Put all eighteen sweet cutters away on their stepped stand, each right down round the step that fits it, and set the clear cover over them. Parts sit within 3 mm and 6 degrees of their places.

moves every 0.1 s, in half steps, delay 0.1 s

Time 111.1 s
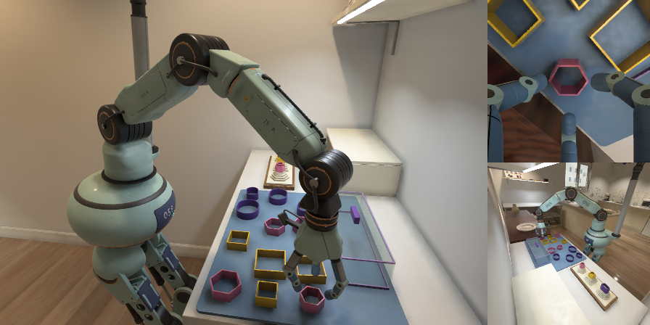C523 R537614359500600500598500521054t500465647i530518646m470517646e480506406

hold
R500512500
R500526502
R500536502
R500538500
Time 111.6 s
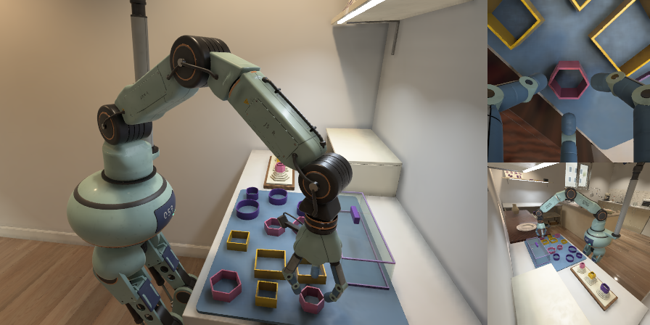C523 R537618359500600500598500521054t500465647i530518646m470517646e481509405

R500532500
R500524500
R500512500
hold
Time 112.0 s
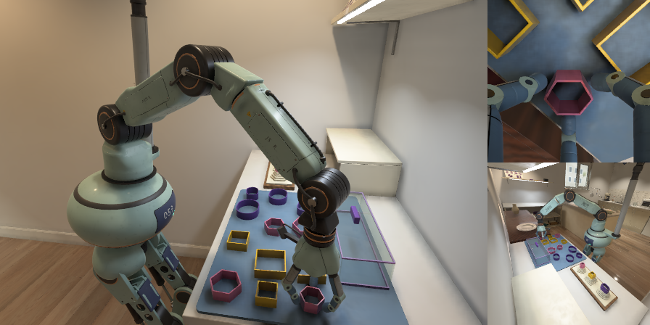C523 R537624359500600500598500521054t500465647i530518646m470517646e482512404

hold
Rt500505500i497498500m504498500
hold
Rt500505500i497498500m504498500
R500500500500498500500i497498500m503498500
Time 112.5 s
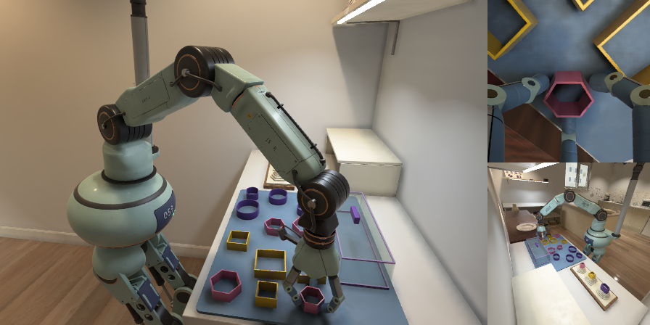C523 R537624359500600500598500521047t500470647i528516646m473516646e482512404

Rt500507498i492495498m508495498
Rt500516494i482489493m519489492
R500496500t500520491i477487488m524486487
R500480500t500516494i481489492m519489491
